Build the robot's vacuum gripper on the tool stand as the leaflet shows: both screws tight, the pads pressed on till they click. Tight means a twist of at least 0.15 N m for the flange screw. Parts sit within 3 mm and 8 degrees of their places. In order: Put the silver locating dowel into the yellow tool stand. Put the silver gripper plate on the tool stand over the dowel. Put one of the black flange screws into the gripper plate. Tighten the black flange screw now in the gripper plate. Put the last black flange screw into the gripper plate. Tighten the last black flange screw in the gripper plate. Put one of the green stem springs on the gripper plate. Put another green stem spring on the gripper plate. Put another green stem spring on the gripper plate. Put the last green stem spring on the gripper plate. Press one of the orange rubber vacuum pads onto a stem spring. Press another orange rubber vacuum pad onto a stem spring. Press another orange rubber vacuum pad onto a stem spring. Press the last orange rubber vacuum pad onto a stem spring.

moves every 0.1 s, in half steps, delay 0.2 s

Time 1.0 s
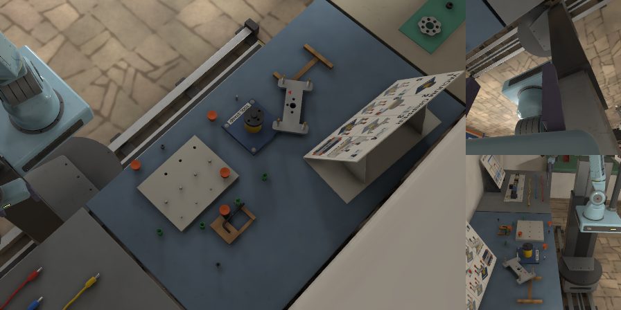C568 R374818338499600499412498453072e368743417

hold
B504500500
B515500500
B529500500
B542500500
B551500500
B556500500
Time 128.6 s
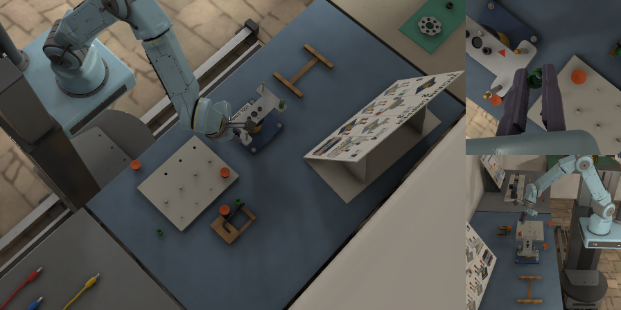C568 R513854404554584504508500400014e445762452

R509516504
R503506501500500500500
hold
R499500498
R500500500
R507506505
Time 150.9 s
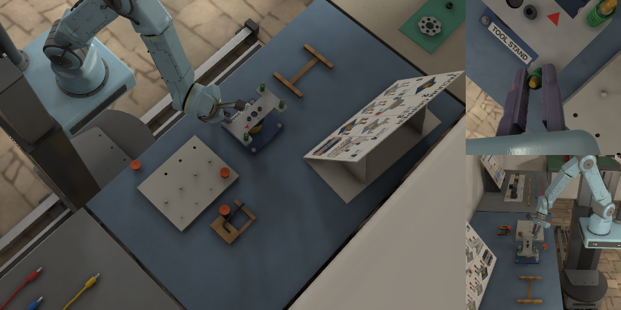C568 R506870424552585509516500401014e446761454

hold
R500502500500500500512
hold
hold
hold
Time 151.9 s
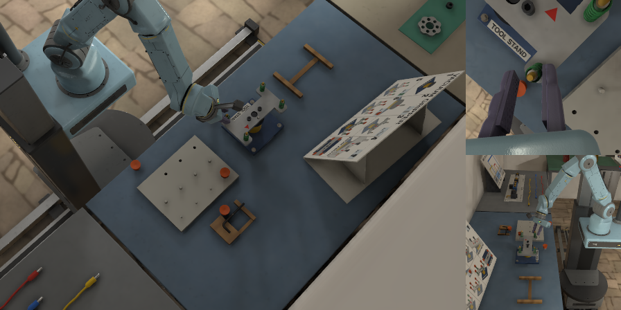C568 R504868423553585509516500401026e444760455

R447534523505494481500
R450544522503494482503
R457550522503494482500
R466552522502496483500
R482548517502496487500
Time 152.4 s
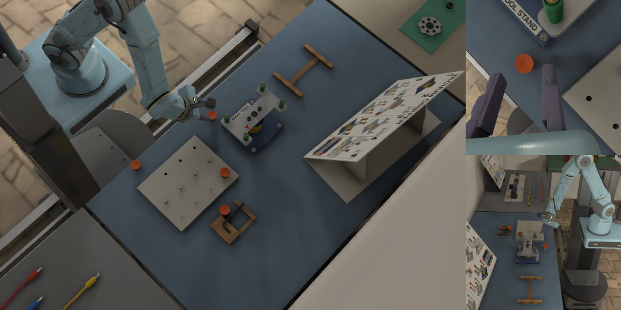C568 R488876429566574515522501402040e444762447

R499534510501498493500
R507518505
hold
R500502500
hold
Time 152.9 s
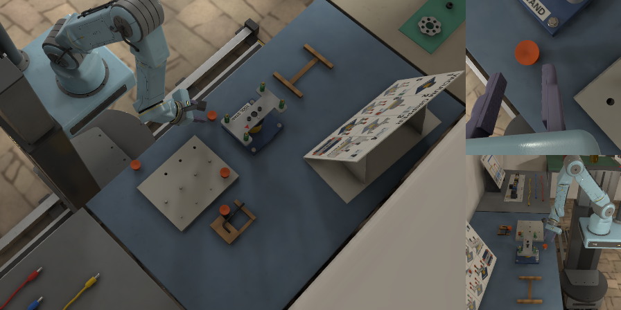C568 R487884432570569516523500403040e452769443

R500500500
R508506502
R518518508
R525526511
R526526508
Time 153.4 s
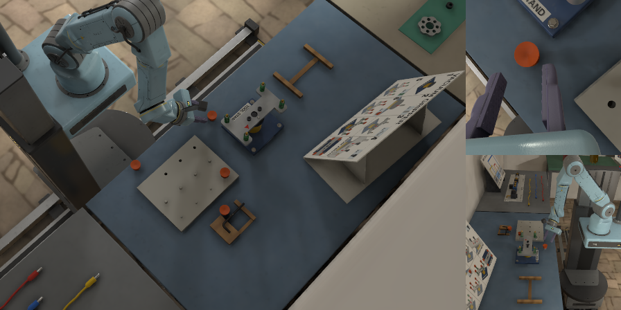C568 R489886433570570517523500403040e454771443

R524524505
R519520505500500500460
R513514506
R505506509
R499500507
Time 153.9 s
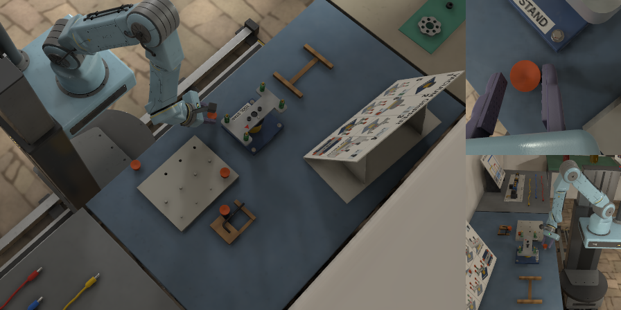C568 R494892434570570517523500403037e460776444

hold
hold
hold
R500496500
R503480501
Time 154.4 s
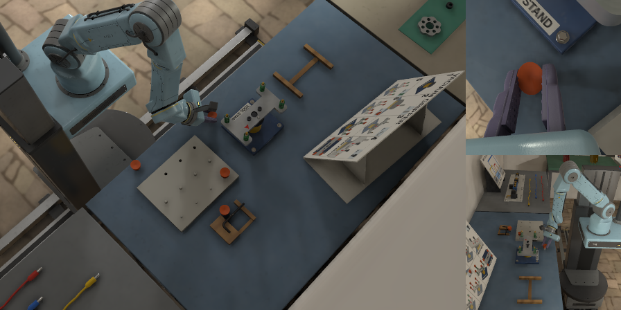C568 R495892436570570517523500403022e461777445

R509460504
R529440514
R548424523
R562416532
R570412534500502500500
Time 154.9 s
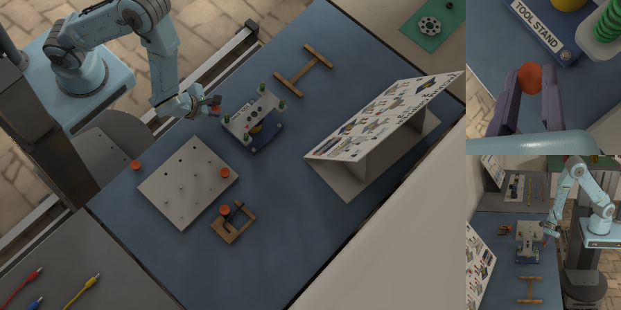C568 R499882438570570517523500403022e455770449

R573410535
R572414533e452468525
R571426531e467480514
R562446524502502499500
R543482515
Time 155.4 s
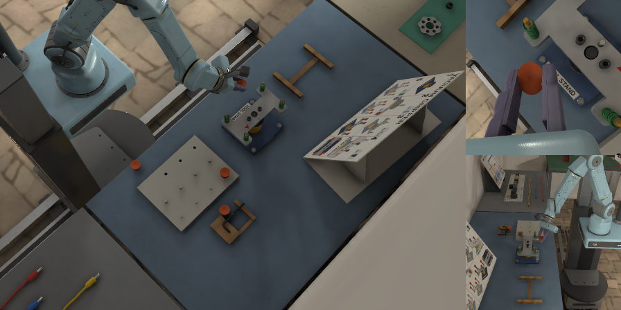C568 R518858447570570515522499402022e441757461

R524512505
R512514500500500500500
hold
hold
R498502501
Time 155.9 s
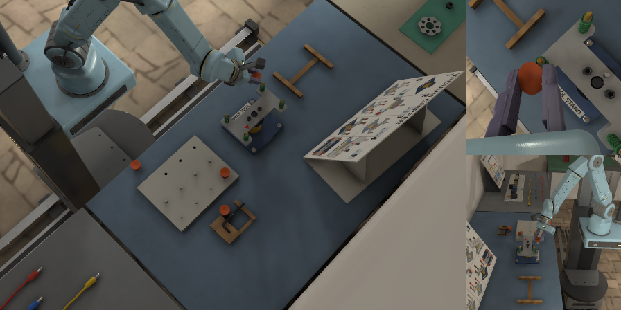C568 R527855449570570515521500402022e442758463

hold
hold
R513504499498500501500
R525506500496500500500
R529508502
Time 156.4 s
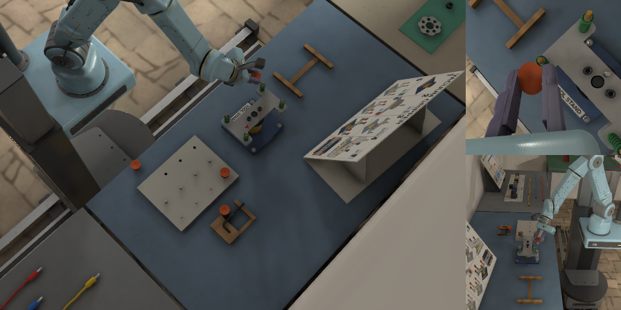C568 R527856449570570515521499402022e443758463

R522506502497500499500
R512502500
R504500500
hold
hold
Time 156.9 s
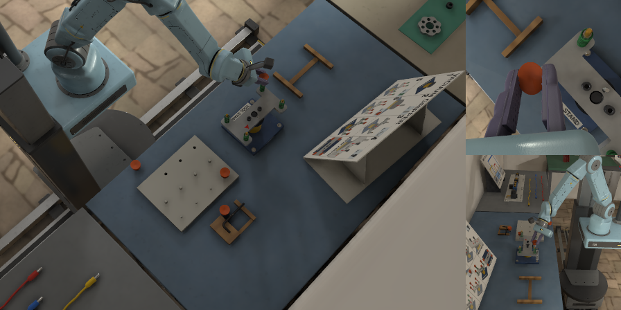C568 R532857450570570513521497402022e446760463

R501508502
R500514500
R500518500
R501520497
R503524498
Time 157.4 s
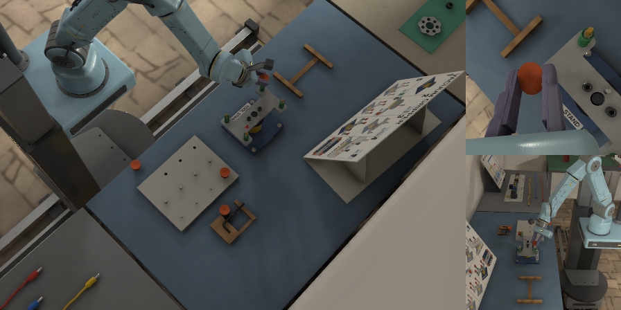C568 R532859450571570513521497402022e447761464

R503528498
hold
hold
hold
R502506499
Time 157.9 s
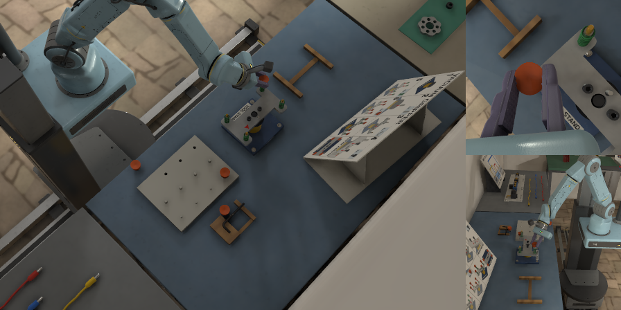C568 R533861449571569514521498402024e449763464

R500498500
R500496500
R500496500
hold
hold
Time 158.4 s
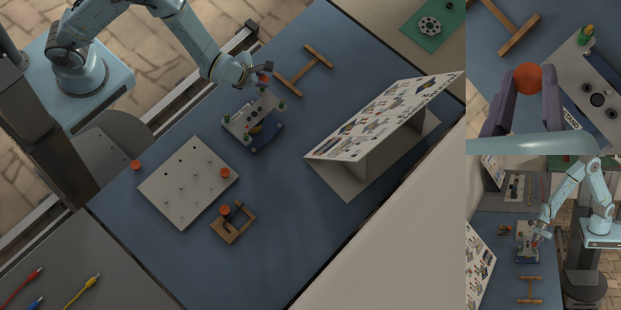C568 R533861449570570513521497402026e449762464

R500496500500500500514
hold
hold
hold
R492494498
R478480494
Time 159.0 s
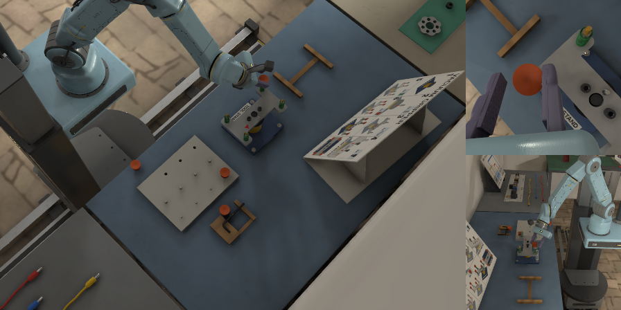C568 R533860449570570513521497402040e448762464

R456474484501502502500
R432478470501504502500
R412494458500508504500
R401512448499512510500
R400524442500514512500
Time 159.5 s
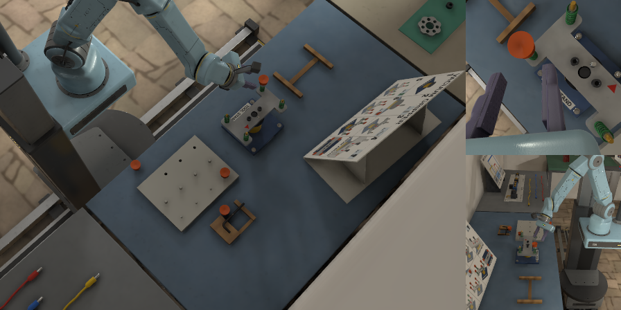C568 R518855443569571511518497402040e438755462

R397528437499514510500e471488473
R398528434499514510500
R404528433501514511500
R405530430501514511500
R406530427501514511500
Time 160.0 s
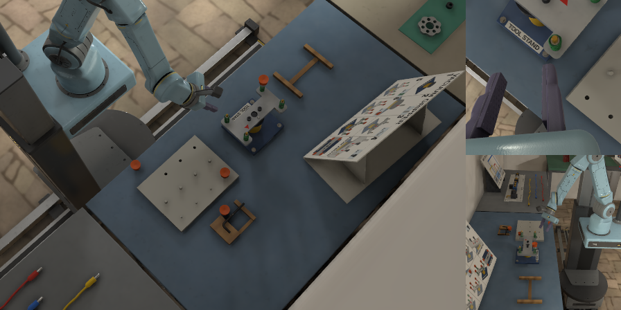C568 R490862425563577502505498400040e430752455

R404528428500514512500
R400528430501514511500
R397528437501514511500e482508453
R396526442501514511500e479508452
R391526449501514511500
